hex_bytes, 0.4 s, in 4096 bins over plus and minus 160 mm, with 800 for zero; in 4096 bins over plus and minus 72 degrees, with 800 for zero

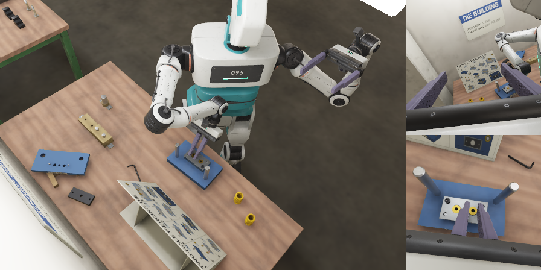R 47 1219 674, -35 83 -44, -78 0 62, 19. L 461 793 753, -79 15 -59, -56 22 80, 128. Base. Camera 1283, 6 84 54, 100 -7 0

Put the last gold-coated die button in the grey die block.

8057FF7F7800800800C6F800800800800800800000800800800
